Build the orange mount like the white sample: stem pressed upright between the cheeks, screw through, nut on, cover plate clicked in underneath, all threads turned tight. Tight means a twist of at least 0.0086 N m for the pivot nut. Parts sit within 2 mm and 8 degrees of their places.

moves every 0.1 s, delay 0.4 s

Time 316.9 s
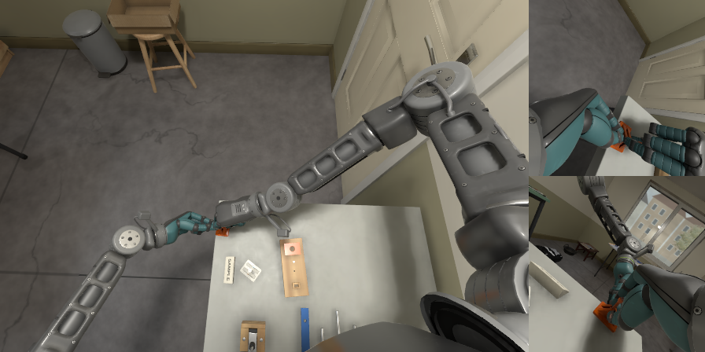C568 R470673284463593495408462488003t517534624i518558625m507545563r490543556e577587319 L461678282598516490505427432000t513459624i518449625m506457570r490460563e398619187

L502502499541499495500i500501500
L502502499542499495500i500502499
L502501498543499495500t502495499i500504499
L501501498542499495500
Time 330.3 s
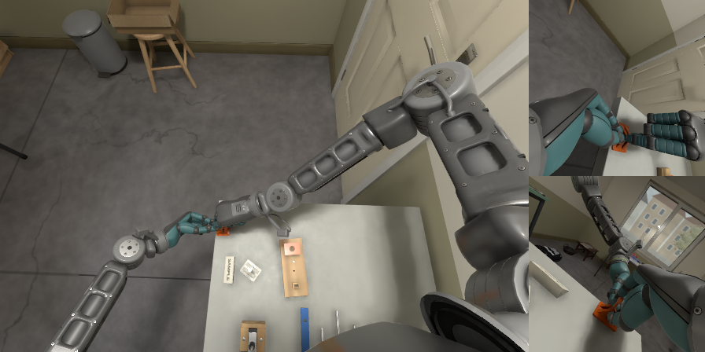C568 R470674285463593495408462489003t516533623i519558625m507545563r490543556e577587319 L461679281599516494503447415000t514459625i517449625m506457573r490460565e400621183

L501501499543499495500t502495499i500505499
L501501499543499495500
L499500500532499496500
Rt504517495i501478490 L497500500515499497500t500496499i500503499e507501519
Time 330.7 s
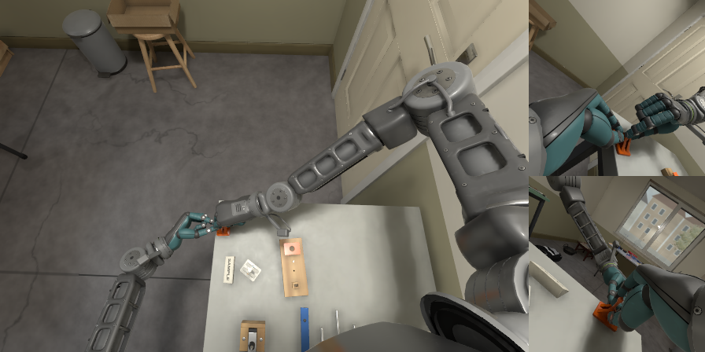C568 R470674285463593495408462489003t516534623i519558625m507545563r490543556e577587319 L462679281599511501500502400000t514459624i517448626m506456571r490460563e416635177

L496501500491499500500t500497499i500502499m500500501
L496501500467499503500r500500501
L497500499455500505500t500497500i500501500m500500501
Rt506516495 L498499499454500505500t501497500i500499500m500500502r500500502e454475475
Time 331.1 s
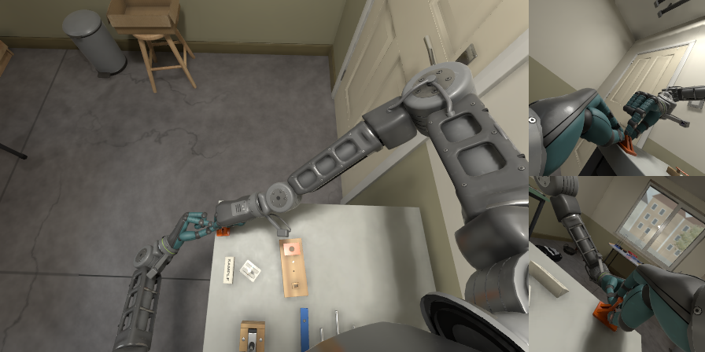C568 R470674285463593495408462488003t516534623i519558625m507545563r490543556e577587319 L461679281600503505502550413000t515458624i517450625m506456570r490460563e431641188

L500499501455499505500t501496499i500501500m500500502r500500502
L500500501456500504500t501495499
L500500500457500504500
L500500500459499504500t501495499i501504499
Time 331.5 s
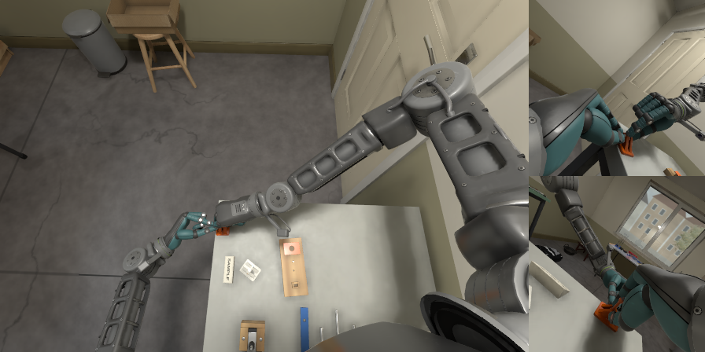C568 R470674284463593495408462488002t515534623i516558625m507545563r490543556e577587319 L460679281599511500501497400000t514460625i517449626m506456572r490460564e417635178

L500501500464499504500r500500499
L502502499474500503500t501496499i500503499e486482523
L506501499487500502500t501497498
L507501498502500500500i500501500
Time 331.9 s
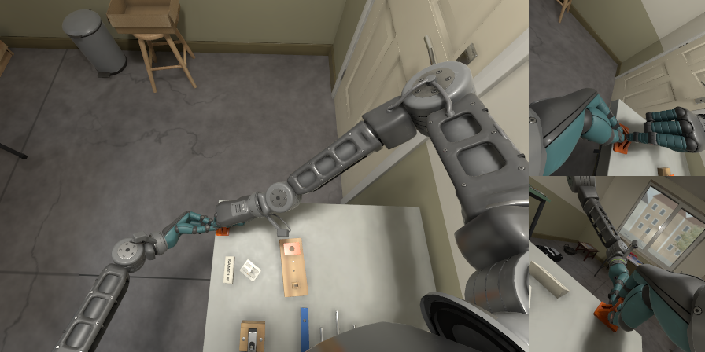C568 R470674284463593495408462488003t515534624i516558625m507545563r490543556e577586319 L460679281599515492503439421000t514459625i517448626m506456573r490460565e400621184

L506501497518500498500t501498499i500499500r500500501
L506500498529501496500t502496499i501500500
L504500498535500495500t501495499i501504499m500500499r500500499
L504500499538499495500m500500498
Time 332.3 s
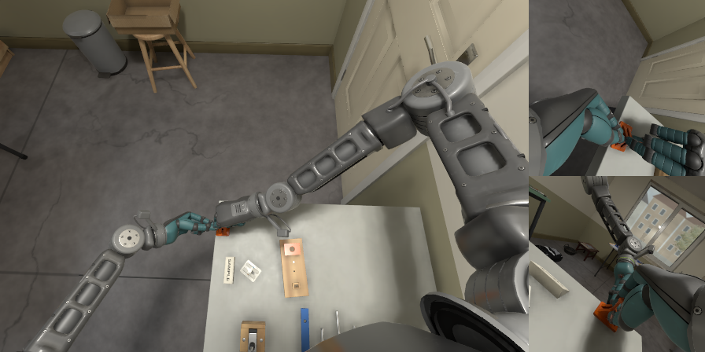C568 R470674284463593495408463488003t515534624i516558625m507545563r490543556e577586319 L461679281598516490506424435000t513460625i517450625m506456573r490460564e396616189

L504501499539499495500r500500498
L503501499541499495500t501495499m500500498
L503501499542499495500t501496499i499500500m500500499
L503501498543499495500t501497499m500500501r500500501
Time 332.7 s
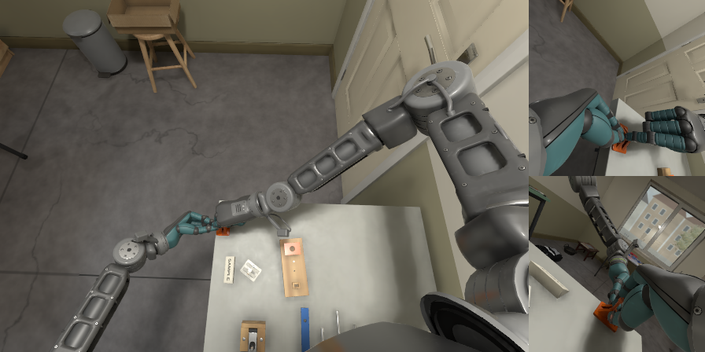C568 R470673284463593495408463488003t516534624i516558625m507545563r490543556e577586319 L461679281599515495502455411000t514459625i518450625m506456573r490460564e402623181

L503502499543499495500t501497499m500500502
L502501499536499495500t501496499i501506498m500500501e527509536
L499500500521499497500m500500499r500500499
L496501500499499499500
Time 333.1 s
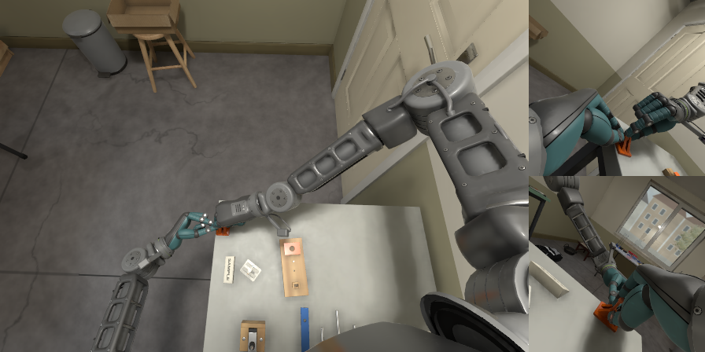C568 R470673284463593495408463488003t516534624i516558625m507545563r490543556e577586319 L461678281600510502501512401000t514458625i517450625m506456571r490460563e419636178

L494501500473499502500i500503499
L494500499456500504500
L494500499451500505500e452475471
L496501501452499505500i501504499
